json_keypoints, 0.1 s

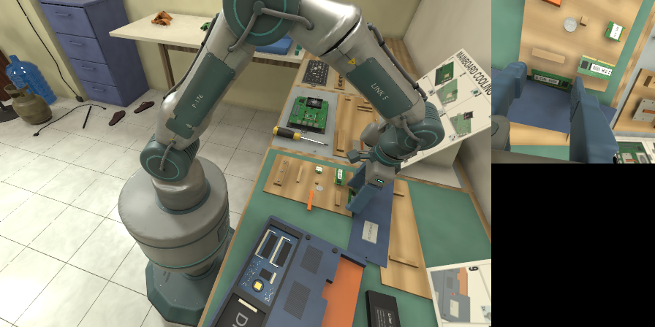R 543 49 850, -12 16 -98, 19 97 13, 72. Base. Camera 291 -409 1360, -10 69 -72, 99 16 2
{"arm": {"points": [557.7, 30.0, 967.2, 534.1, 4.0, 843.5, 551.7, 93.7, 855.7]}, "base": [0.0, 0.0, 0.000]}

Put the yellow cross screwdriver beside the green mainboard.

{"arm": {"points": [552.7, 32.6, 961.2, 534.1, 4.4, 837.2, 553.2, 93.9, 848.2]}}
